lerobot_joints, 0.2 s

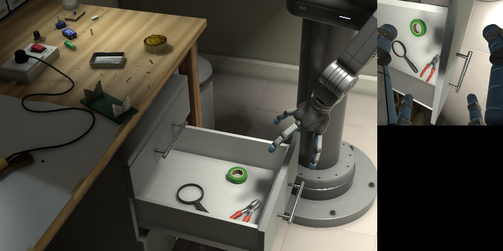R joints -66 80 -36 109 61 19 -75, 381 83 513, 12 -38 -92, 41 86 -30, 150, tips 0 -86 147, 86 0 147, 0 86 147, -86 0 147. Camera 1466 580 1517, -61 -49 -62, -58 81 -7
{"j1.pos": -66.3, "j2.pos": 79.6, "j3.pos": -35.9, "j4.pos": 109.1, "j5.pos": 61.3, "j6.pos": 19.0, "j7.pos": -75.3, "grip.pos": 100, "thumb_x.pos": 0.0, "thumb_y.pos": -85.8, "thumb_z.pos": 146.7, "index_x.pos": 85.6, "index_y.pos": 0.0, "index_z.pos": 146.7, "middle_x.pos": 0.0, "middle_y.pos": 85.7, "middle_z.pos": 146.7, "ring_x.pos": -85.6, "ring_y.pos": 0.0, "ring_z.pos": 146.7}

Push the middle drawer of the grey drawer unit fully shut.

{"j1.pos": -76.0, "j2.pos": 93.9, "j3.pos": -44.3, "j4.pos": 91.2, "j5.pos": 55.4, "j6.pos": 34.4, "j7.pos": -50.6, "grip.pos": 100, "thumb_x.pos": 0.0, "thumb_y.pos": -85.8, "thumb_z.pos": 146.7, "index_x.pos": 85.6, "index_y.pos": 0.0, "index_z.pos": 146.8, "middle_x.pos": 0.0, "middle_y.pos": 85.6, "middle_z.pos": 146.8, "ring_x.pos": -85.6, "ring_y.pos": 0.0, "ring_z.pos": 146.8}
